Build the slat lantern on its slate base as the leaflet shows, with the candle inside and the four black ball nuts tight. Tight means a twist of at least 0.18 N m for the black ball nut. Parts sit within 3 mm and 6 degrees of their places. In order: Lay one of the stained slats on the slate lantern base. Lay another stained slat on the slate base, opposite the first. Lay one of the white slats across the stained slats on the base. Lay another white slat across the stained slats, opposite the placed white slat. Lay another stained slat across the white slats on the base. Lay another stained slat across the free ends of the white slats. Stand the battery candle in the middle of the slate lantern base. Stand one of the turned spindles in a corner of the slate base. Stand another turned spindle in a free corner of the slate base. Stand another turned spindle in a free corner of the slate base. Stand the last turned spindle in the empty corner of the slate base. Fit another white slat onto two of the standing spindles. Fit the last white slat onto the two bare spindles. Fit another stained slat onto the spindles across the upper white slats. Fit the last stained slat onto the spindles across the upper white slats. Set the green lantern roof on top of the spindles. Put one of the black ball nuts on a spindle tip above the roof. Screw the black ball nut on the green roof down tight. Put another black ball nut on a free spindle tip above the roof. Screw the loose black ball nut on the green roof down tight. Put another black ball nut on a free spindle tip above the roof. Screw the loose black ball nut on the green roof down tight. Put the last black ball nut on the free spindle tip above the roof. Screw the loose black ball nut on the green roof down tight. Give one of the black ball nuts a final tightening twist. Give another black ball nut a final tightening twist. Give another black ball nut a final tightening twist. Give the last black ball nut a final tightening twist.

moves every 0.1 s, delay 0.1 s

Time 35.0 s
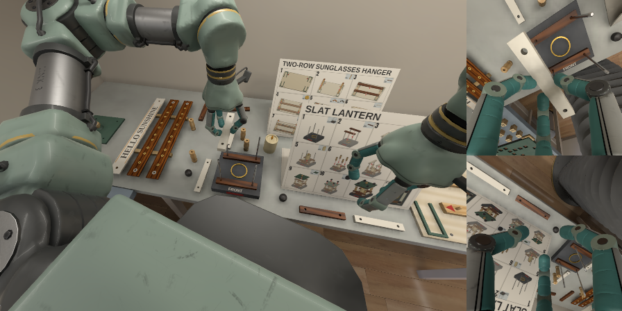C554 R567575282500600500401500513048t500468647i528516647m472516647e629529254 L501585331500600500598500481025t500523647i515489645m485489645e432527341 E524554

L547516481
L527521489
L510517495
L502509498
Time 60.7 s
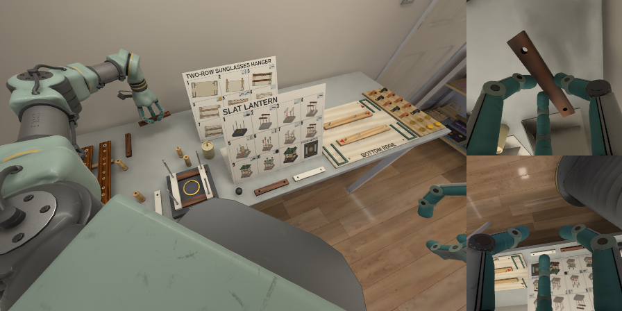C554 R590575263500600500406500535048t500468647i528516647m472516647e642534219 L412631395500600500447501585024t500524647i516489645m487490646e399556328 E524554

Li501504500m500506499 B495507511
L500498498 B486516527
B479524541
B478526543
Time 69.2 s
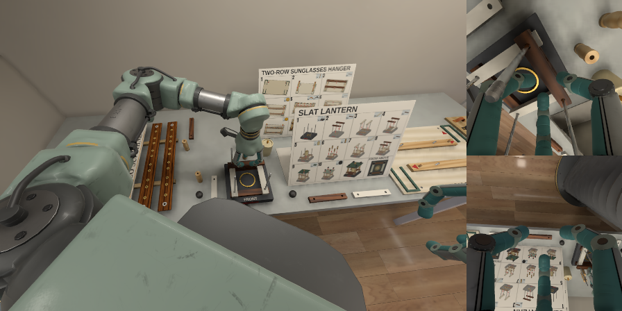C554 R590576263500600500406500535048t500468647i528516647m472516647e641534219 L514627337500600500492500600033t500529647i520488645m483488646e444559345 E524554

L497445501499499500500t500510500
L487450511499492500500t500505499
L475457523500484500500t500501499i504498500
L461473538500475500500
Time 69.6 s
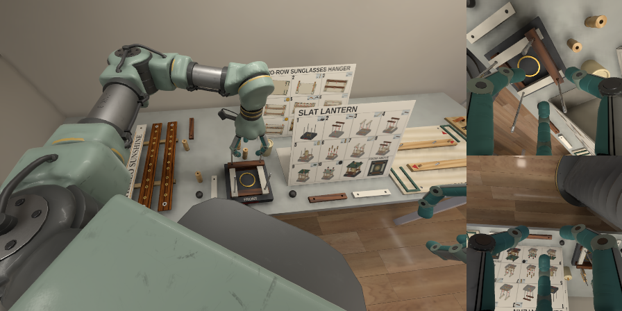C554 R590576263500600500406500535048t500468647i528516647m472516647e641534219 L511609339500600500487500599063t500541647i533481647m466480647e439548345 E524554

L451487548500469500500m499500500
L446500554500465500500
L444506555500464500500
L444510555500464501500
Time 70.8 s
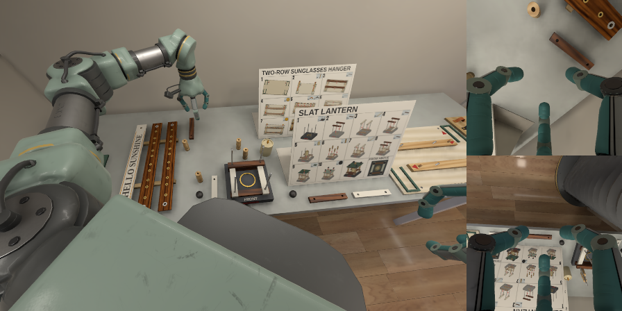C554 R590576263500600500406500535048t500468647i528516647m472516647e642534219 L459619393501600499402501520065t500541646i535480647m465480647e416556338 E524554

L475556524501474500500
L486550513501482500500
L494539505501488500500
L499522501
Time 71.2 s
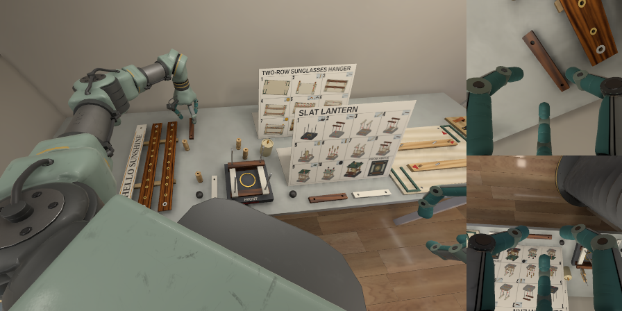C554 R590576263500600500406500535048t500468647i528516647m472516647e642534218 L450637401501600499400501491065t500541646i535480647m465480647e421566338 E524554

hold
hold
hold
hold
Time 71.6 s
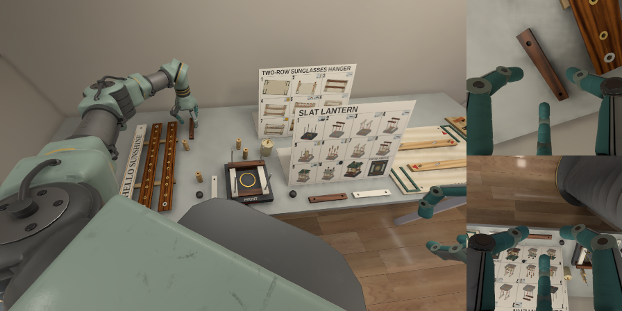C554 R590576263500600500406500535048t500468647i528516647m472516647e642534219 L450641402500600500401500488065t500541646i535480647m465480647e422568338 E524554

hold
L501498498
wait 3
L501507498t500496500i496502500m504502500
L501516498m505503500
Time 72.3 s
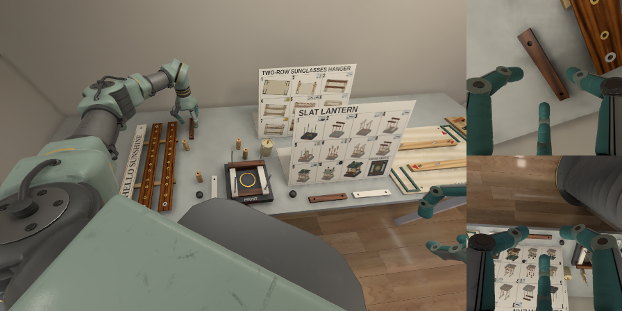C554 R590576263500600500406500535048t500468647i528516647m472516647e642534219 L450641402500600500401500488065t500541646i535480647m465480647e422568338 E524554

L501522498t500495500i496502500
L500520498t500495500i496502500m505503500
L500516498t500495500i496503500m505503500
L500511498t500495500i496503500m505503500
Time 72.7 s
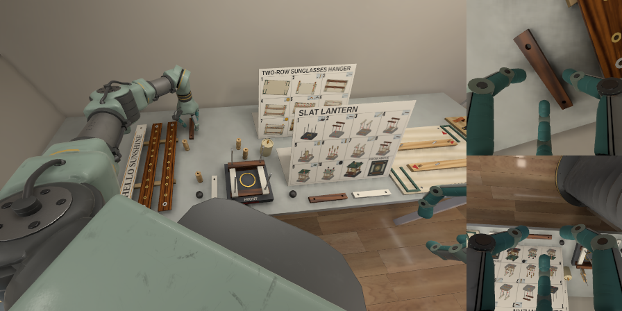C554 R590576263500600500406500535048t500468647i528516647m472516647e642534219 L451649401500600500401500488053t500535646i530483647m471483647e425572338 E524554

L500506498t500495500i496503500m505503500
Lt500496500i496502500m505503500
Lt500496500i496502500m505503500
Lt500496500i496502500m505503500
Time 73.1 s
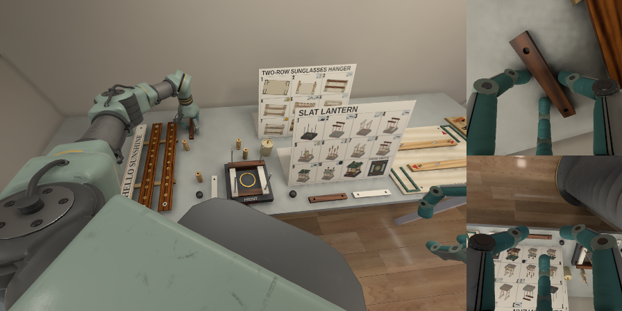C554 R590576263500600500406500535048t500468647i528516647m472516647e642534219 L451651401500600500401500488041t500529646i525486647m476487647e425573338 E524554

Lt500496500i496502500m505503500
Lt500496500i496502500m505503500
Lt500496500i496502500m505503500
Lt500501500i496502500m501500500
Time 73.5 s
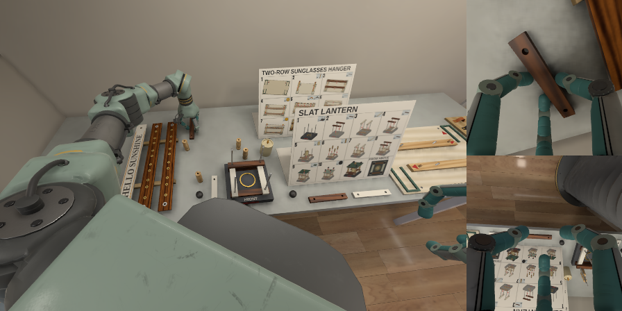C554 R590576263500600500406500535048t500468647i528516647m472516647e642534219 L451651401500600500401500488032t500525646i522488647m481489647e425573338 E524554

Lt500501500i496503500
L500499499i496503500
Li496503500
Li495503500
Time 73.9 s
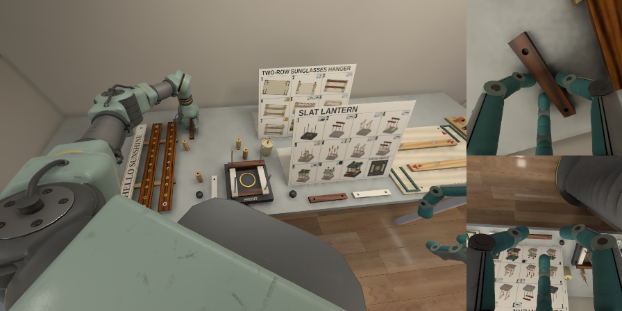C554 R590576263500600500406500535048t500468647i528516647m472516647e642534219 L451651401500600500401500488029t500526647i518489647m482489647e425573338 E524554

L500496498i495503500
L501482497500501501500i497502500
L504464493500503501500t500495499i497503498m505503498
L512447482500509500500t500492497i495504496m508505496
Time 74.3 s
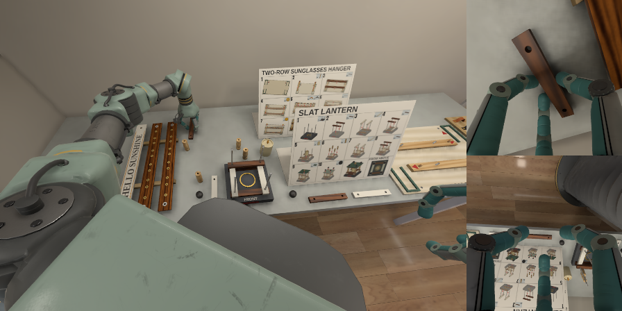C554 R590576263500600500406500535048t500468647i528516647m472516647e642534219 L451648401500600500401500489027t500527647i514491647m482489647e423570338 E524554

L521441468500515500500
L530443454500521500500t500492497i495505497m504504498
L536450446500524500500t500494498i498506498m500504500
L540458441499526500500e488478497
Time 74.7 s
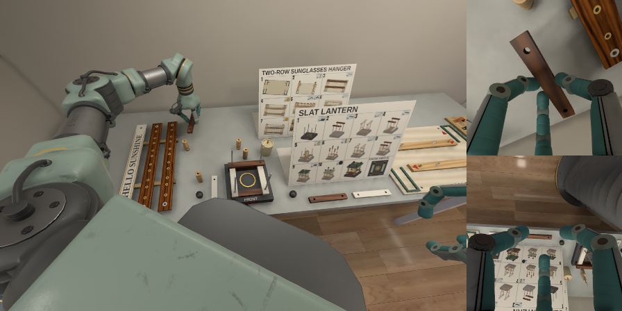C554 R590576263500600500406500535048t500468647i528516647m472516647e642534219 L459629390500600501400500507020t500525646i510491645m488491644e413560336 E524554

L542463438499527500500i500506499e495479500
L543467437499528500500
L543470435499529500500
L544471435499529500500
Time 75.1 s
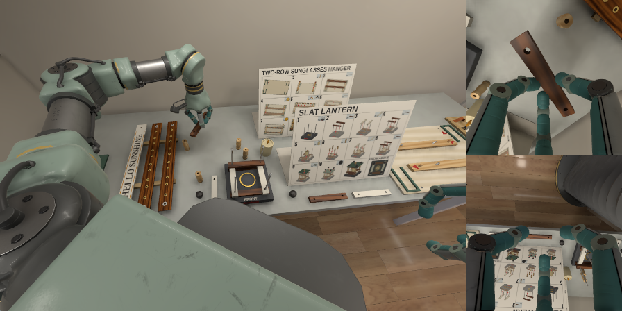C554 R590575263500600500406500535048t500468647i528516647m472516647e642534219 L473616370500600501408499538020t500525647i511492645m488491645e411553336 E524554

L544472434499529500500
L545472435499528500500t500493498i500506499m498504500
L544472435499528500500
L545472435499529500500
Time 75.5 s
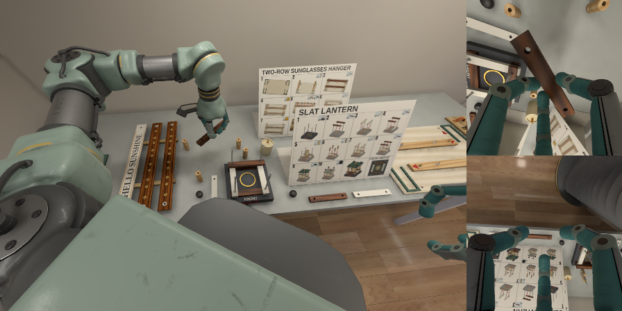C554 R590575263500600500406500535048t500468647i528516647m472516647e642534219 L488607347500600501426499567020t500526647i511492645m488492645e420549340 E524554

L544473435499529500500
L544476434499530500500
L544481434499530500500
L543492436499531500500
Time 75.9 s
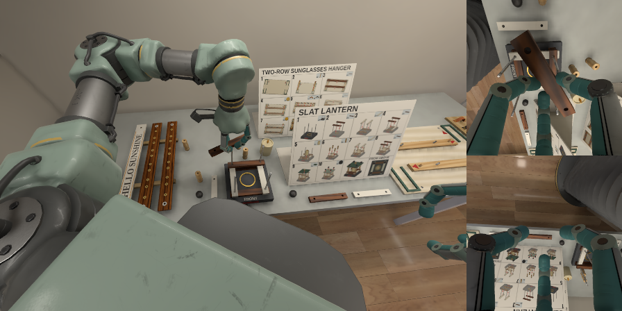C554 R590575263500600500406500535048t500468647i528516647m472516647e641534219 L504598325500600501454499589020t500526647i511493645m487492645e440544345 E524554

L539504442499530500500
L527516458499524500500
L515522475499515499500
L504517489499507499500
